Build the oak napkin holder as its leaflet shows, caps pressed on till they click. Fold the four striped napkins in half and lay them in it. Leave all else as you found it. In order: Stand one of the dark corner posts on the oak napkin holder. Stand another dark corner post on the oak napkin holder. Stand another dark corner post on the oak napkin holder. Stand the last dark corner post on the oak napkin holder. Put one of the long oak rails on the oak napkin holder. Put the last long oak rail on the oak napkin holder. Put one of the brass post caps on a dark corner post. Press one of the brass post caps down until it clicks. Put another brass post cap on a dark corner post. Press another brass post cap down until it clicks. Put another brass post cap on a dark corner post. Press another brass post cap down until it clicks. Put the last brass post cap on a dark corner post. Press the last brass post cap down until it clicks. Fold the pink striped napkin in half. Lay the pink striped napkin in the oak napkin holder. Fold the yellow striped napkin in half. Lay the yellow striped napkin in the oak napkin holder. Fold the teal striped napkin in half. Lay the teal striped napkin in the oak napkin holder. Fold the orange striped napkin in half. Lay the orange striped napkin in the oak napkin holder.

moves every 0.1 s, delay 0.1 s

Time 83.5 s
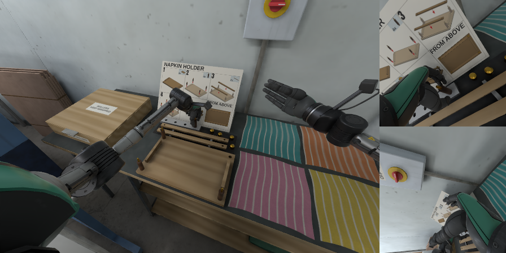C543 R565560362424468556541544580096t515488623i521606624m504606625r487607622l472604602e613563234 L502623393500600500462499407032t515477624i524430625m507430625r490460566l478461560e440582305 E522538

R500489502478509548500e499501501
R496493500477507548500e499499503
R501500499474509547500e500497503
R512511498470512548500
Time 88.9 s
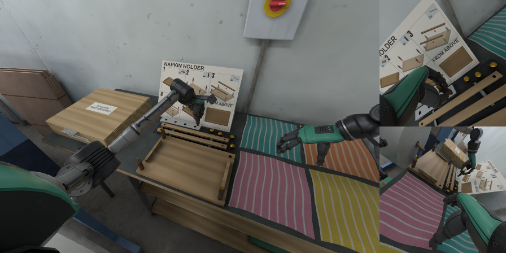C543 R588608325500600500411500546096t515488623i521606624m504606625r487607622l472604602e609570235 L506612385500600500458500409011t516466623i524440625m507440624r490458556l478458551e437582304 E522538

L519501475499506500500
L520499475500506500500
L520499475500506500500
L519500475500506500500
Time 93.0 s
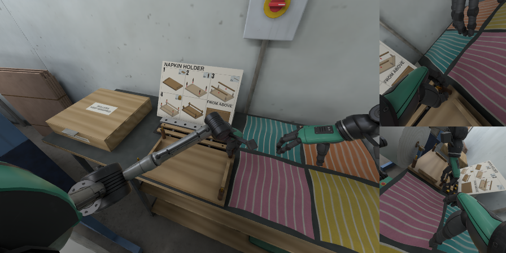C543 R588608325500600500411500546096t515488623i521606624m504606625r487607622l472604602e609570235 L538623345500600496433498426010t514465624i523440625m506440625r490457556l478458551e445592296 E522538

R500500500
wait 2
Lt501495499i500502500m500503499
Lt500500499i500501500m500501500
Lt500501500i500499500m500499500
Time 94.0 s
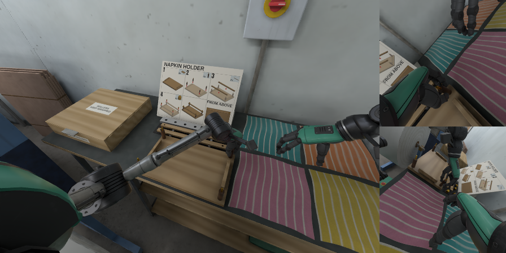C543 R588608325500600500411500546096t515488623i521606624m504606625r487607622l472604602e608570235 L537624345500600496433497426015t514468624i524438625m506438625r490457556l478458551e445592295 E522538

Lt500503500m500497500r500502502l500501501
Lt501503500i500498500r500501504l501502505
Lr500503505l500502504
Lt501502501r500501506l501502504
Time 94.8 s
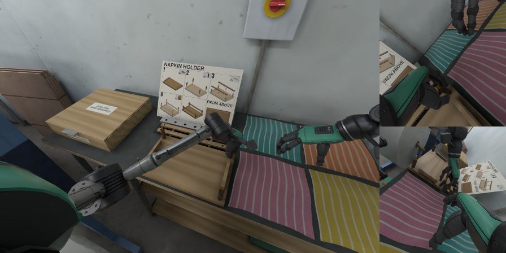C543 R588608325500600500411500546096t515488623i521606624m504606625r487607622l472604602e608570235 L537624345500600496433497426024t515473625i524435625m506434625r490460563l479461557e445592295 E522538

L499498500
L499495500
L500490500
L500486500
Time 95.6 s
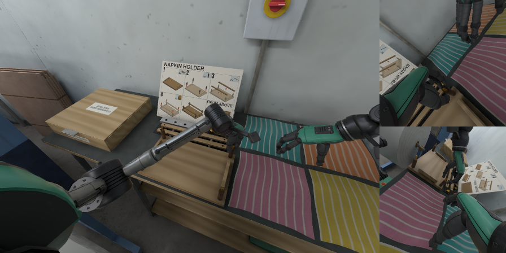C543 R588608325500600500411500546096t515488623i521606624m504606625r487607622l472604602e608570235 L537615345500600496433498426024t515473625i524434626m506434625r490460566l479461560e445590297 E522538

L483484512500495500500e490493507
L474493519500493500500
L468500523501491500500
L466503524501491501500
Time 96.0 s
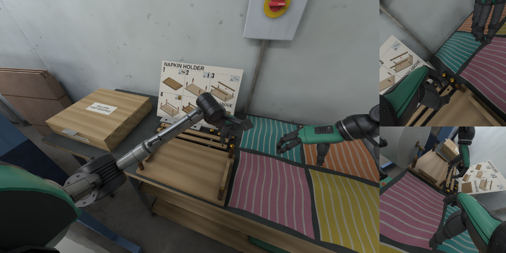C543 R588608325500600500411500546096t515488623i521606624m504606625r487607622l472604602e608570235 L529609351501600497439498421024t515473625i524434626m506434625r490460566l479461560e442588300 E522538

L466503524501490501500
L467504523501490500500
L467504523501491500500
L467504524501491501500
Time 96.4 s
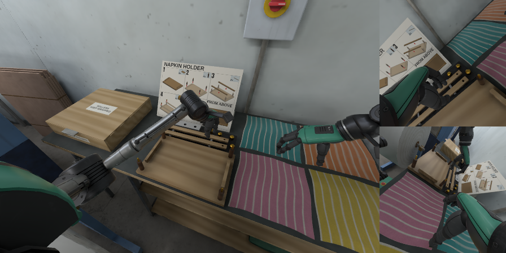C543 R588608325500600500411500546096t515488623i521606624m504606625r487607622l472604602e608570235 L515611361501600499450499413024t515473625i524434626m506434625r490460566l479461560e434587299 E522538

L467505523501491501500
L468508522501491500500
L474512517501493500500
L483514511
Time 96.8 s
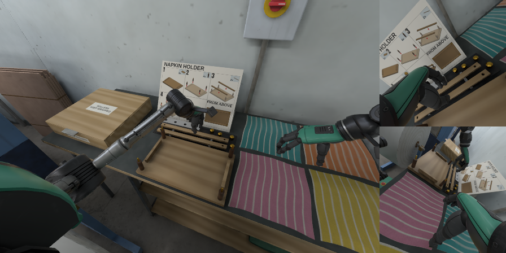C543 R588608325500600500411500546096t515488623i521606624m504606625r487607622l472604602e609570235 L502613371500600500462500408024t515473625i524434626m506434625r490460566l479461560e428586298 E522538

L490515506m501500500
L493516503500499500500
L494517502
L495516502
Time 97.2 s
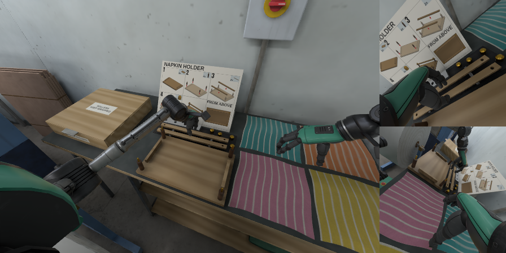C543 R588608325500600500411500546096t515488623i521606624m504606625r487607622l472604602e608570235 L498619373500600500463500407024t515473625i524434626m506434625r490460566l479461560e426587296 E522538

L495516502
L496514502
L497511501
L498508501
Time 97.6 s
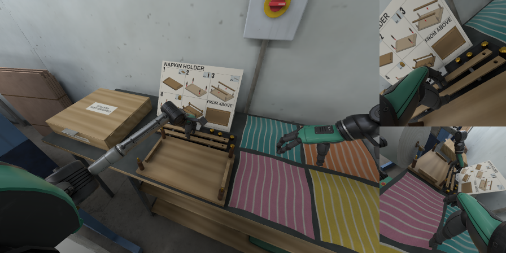C543 R588608325500600500411500546096t515488623i521606624m504606625r487607622l472604602e609570235 L496626374500600500464500407024t515473625i524434626m507434625r490460566l479461560e425588294 E522538

L498505500
hold
hold
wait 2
L500500500
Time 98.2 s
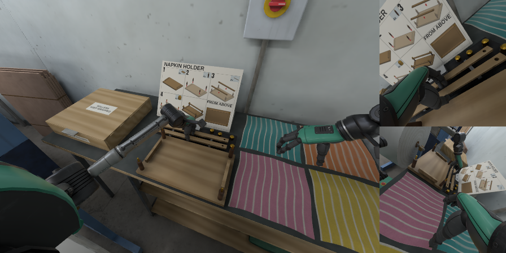C543 R588608325500600500411500546096t515488623i521606624m504606625r487607622l472604602e608570235 L495628374500600500464500407024t515473625i524434626m507434625r490460566l479461560e425588293 E522538

L500502500
L500504500
L500505499
L500505500
L500505500
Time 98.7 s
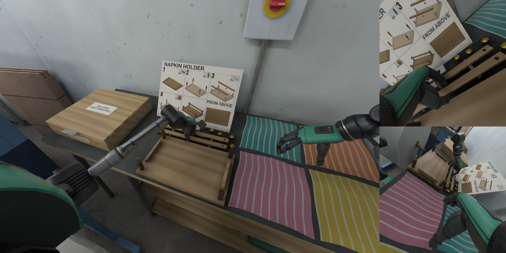C543 R588608325500600500411500546096t515488623i521606624m504606625r487607622l472604602e609570235 L495629374500600500464500407024t515472625i524434626m507434625r490460566l479461560e425589293 E522538

L500505499
L499505499
Lt500503500
Lm499498501
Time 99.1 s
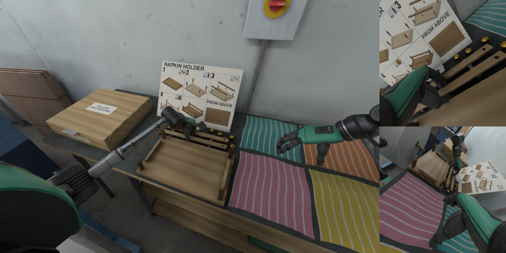C543 R588608325500600500411500546096t515488623i521606624m504606625r487607622l472604602e609570235 L496631374500600500464501407021t515470624i524434626m507435625r490460566l479461560e425589293 E522538

Lt499504500m499497501
hold
Lt499503501i500503500m500498501
Lt500498501i500506500m501504501
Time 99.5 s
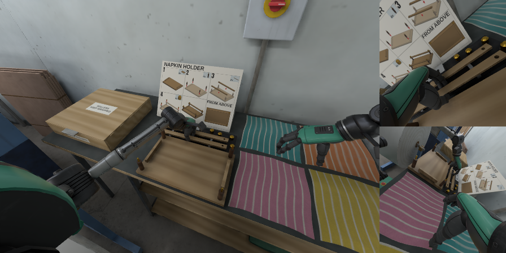C543 R588608325500600500411500546096t515488623i521606624m504606625r487607622l472604602e608570235 L495631374500600501464501407022t515471624i524434626m506434625r490460566l479461560e425589293 E522538

hold
Lt500499500i500503499m500501500
Lt501490497i499506498m500503498r500500499l500500498
Lt502481493i498510496m499506496r500500497l501500497
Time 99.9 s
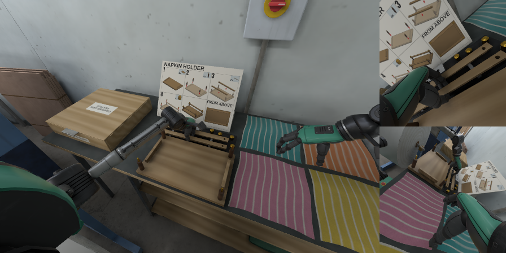C543 R588608325500600500411500546096t515488623i521606624m504606625r487607622l472604602e609570235 L495631374500600500464501407018t515470625i524437626m506436626r490460566l479461560e425589293 E522538

Lt502480493m499508496
Lt502478492i498512496m499509496r500500497l501499497
Li498513495r500500497
Lt503477491i498514495m500510496l501500498
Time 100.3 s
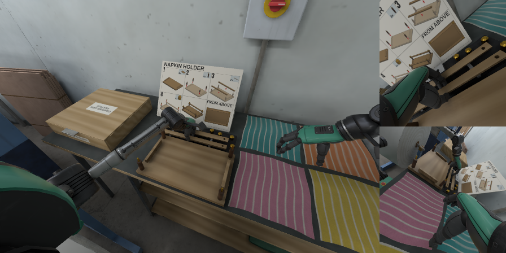C543 R588608325500600500411500546096t515488623i521606624m504606625r487607622l472604602e608570235 L495631374500600501464501407016t515468624i524437625m506437624r490460562l479460556e425589293 E522538

Lr500500497l500500498
Lt503479492i498512496
Lt501490497i499506498m500504498r500500499
Lt500501500i500499500m499500500r500500502l500500501
Lt500501500m499499500r500500502
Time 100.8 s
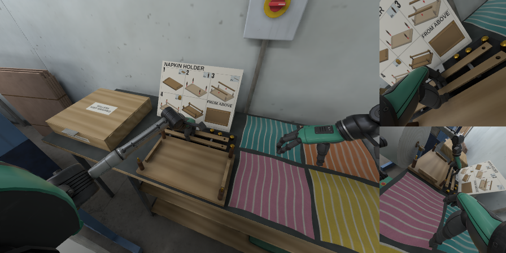C543 R588608325500600500411500546096t515488623i521606624m504606625r487607622l472604602e609570235 L495631374500600501464501407016t515468624i523438625m506437624r490460559l479460554e425589293 E522538

Lt500501500i500499500m500498500
Lm500499500
L499503500
hold
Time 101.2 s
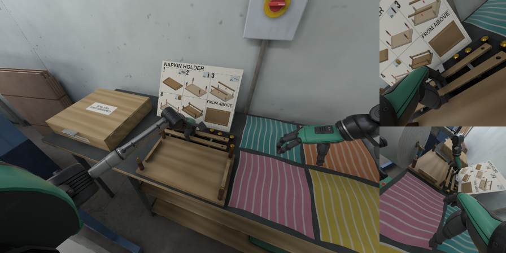C543 R588608325500600500411500546096t515488623i521606624m504606625r487607622l472604602e608570235 L495631374500600501464501407020t515470624i524436626m506435624r490460561l479460555e425589293 E522538

hold
Lt500501501m500502501r500500505l500501505
Lm500503501
hold
Lt501495498i500503499m500501499r500499501
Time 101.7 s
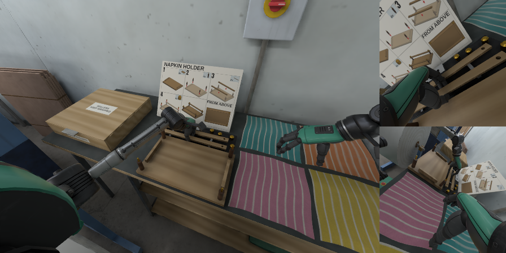C543 R588608325500600500411500546096t515488623i521606624m504606625r487607622l472604602e608570235 L495631374500600501464501407020t515470624i524436625m506436625r490460565l478461559e425589293 E522538

L499504499t501486496i499507498m500504498r500499498l501499498
Lt502478492i499510497m500508496r500500497
Lt502478493i498511497m500509497r500500497l501499497
Lr500500497l501500497
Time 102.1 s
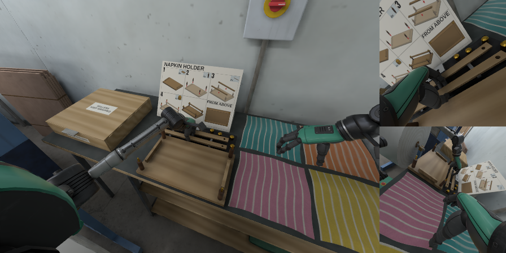C543 R588608325500600500411500546096t515488623i521606624m504606625r487607622l472604602e609570235 L495631374500600501464501407016t515468624i524437625m506436625r490459564l479461558e425589293 E522538

Lt502480493r500500497
Lm499509496r500500497l500500498
Lr500500497l500500498
hold
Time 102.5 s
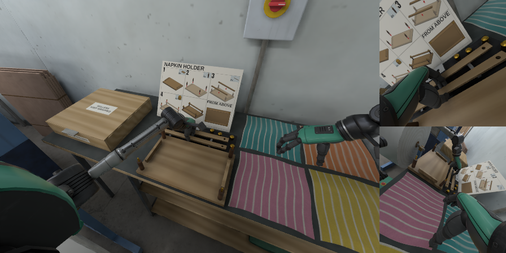C543 R588608325500600500411500546096t515488623i521606624m504606625r487607622l472604602e609570235 L495631374500600501464501407016t515468624i523437625m507437625r490460561l479460555e425589293 E522538

L499501499r500499497l500499498
L499500499
L499500498
L499500498r499499498l500499498
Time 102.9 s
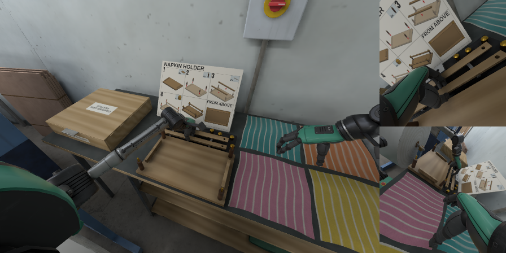C543 R588608325500600500411500546096t515488623i521606624m504606625r487607622l472604602e609570235 L495631374500600500464501407016t515468624i523437625m506437624r490459558l479459553e424589293 E522538

hold
L499500499
Li499511496r500498499
hold
Lt501487496i499508498m500506498r500499500
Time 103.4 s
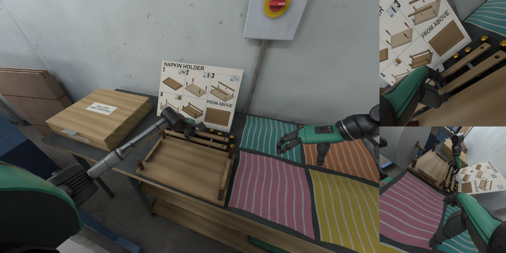C543 R588608325500600500411500546096t515488623i521606624m504606625r487607622l472604602e608570235 L495631373500600500464500407015t515467624i524437625m506436624r490457556l478458551e424589292 E522538

Lt500497500i499502500m500502500r500501500
Lt500501500i499499500m500499500
Lt500502500i500499500m500499500
hold
L499502499
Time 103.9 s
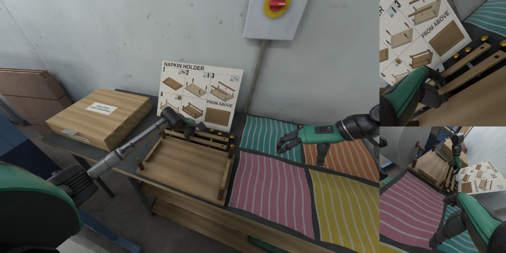C543 R588608325500600500411500546096t515488623i521606624m504606625r487607622l472604602e608570235 L495631373500600500464500407018t515467624i523434626m506434625r490458556l478458551e424589292 E522538

L499503499m500501499
Lt500502500
Lt499503500
L500503499i499501499
Lt499504501
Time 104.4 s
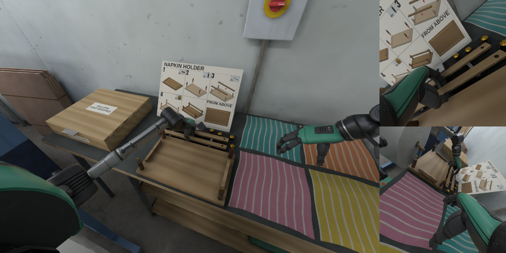C543 R588608325500600500411500546096t515488623i521606624m504606625r487607622l472604602e608570235 L495631374500600500464500407018t515467623i524434626m506434625r490458556l478458551e424589293 E522538

Lt500500501i500504499r500502510l501502508
Lt501491498i500508498m500505499r500501508l501502506
Lt502483494i499512497m500509497r500500503l500501503
Lt502481493r500500497l500500498
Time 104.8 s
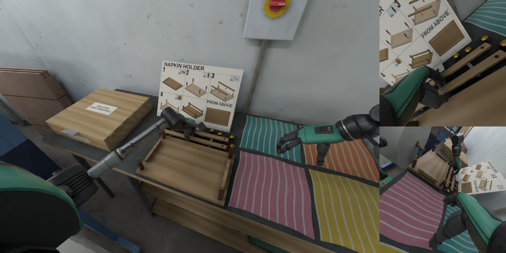C543 R588608325500600500411500546096t515488623i521606624m504606625r487607622l472604602e608570235 L495631374500600500464500407018t515467623i524435625m506434624r490460563l479460556e424589293 E522538

Li498512497m499509497r500500497
Lr500500497l501499498
Ll501499498
Lr500499497l500499498
L499502499
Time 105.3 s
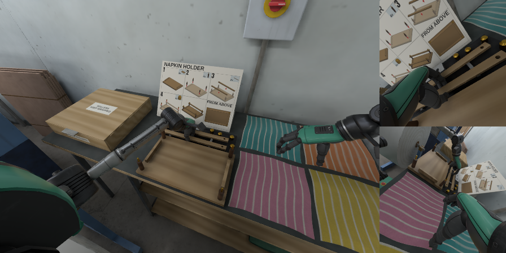C543 R588608325500600500411500546096t515488623i521606624m504606625r487607622l472604602e608570235 L495631373500600500464500407016t515466623i523436625m506435624r490459559l479459553e424589292 E522538

hold
L499501499r499499499l500499499
L499499499
L499497499
L500495500r500499499l500500499
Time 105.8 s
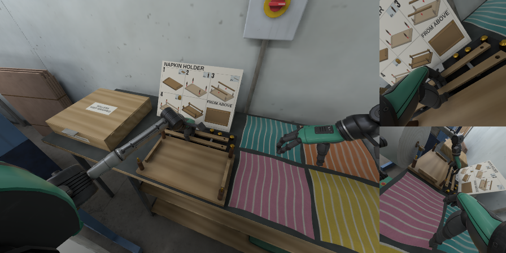C543 R588608325500600500411500546096t515488623i521606624m504606625r487607622l472604602e608570235 L495631373500600500464500407016t515466623i523436626m506435625r490458557l478458552e424589292 E522538

L500493500
L500491500
L500488500
L500486500
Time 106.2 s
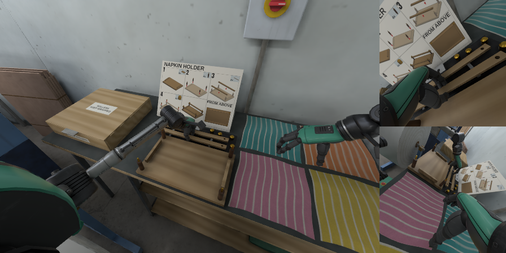C543 R588608325500600500411500546096t515488623i521606624m504606625r487607622l472604602e609570235 L495629373500600500464500407016t515466623i523436626m506435625r490457556l478458551e424589293 E522538

L500485500
L500486500
L500489500
L500493499
